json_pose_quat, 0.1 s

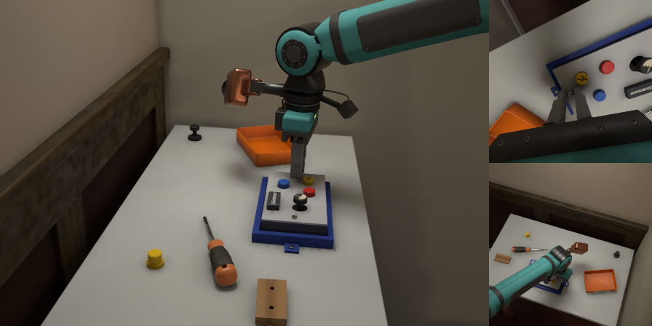R 740 -115 51, 0 1 -100, -12 99 1, 17. Camera 498 747 470, 34 -84 -42, -92 -39 3
{"arm": {"position": [0.740, -0.115, 0.051], "rotation": [0.002, 0.059, -0.998, -0.003], "gripper": 0.017}}

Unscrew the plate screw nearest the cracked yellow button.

{"arm": {"rotation": [0.001, -0.231, -0.973, 0.000]}}
